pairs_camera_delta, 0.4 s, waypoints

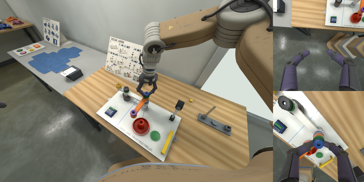R 56 14 565, -1 66 75, 98 -14 13, 21, tips 0 -18 145, 0 19 146. L -422 26 295, 13 43 89, 89 34 -30, 50, tips 0 34 146, 0 -33 147. Base. Head -13 49. Camera 1429, 0 -66 -75

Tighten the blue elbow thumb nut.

R: position x=+0 y=-1 z=-1 rotation rx=+0.2 ry=+5.6 rz=+6.2 grip=-15 thumb thumb_x=+0 thumb_y=+24 thumb_z=-11 index index_x=+0 index_y=-34 index_z=-18 | L: position x=+0 y=+0 z=+0 grip=-1 thumb thumb_x=+0 thumb_y=+1 thumb_z=+0 index index_x=+0 index_y=+0 index_z=+0 | base forward=+0 left=+0 turn_left=+0.0
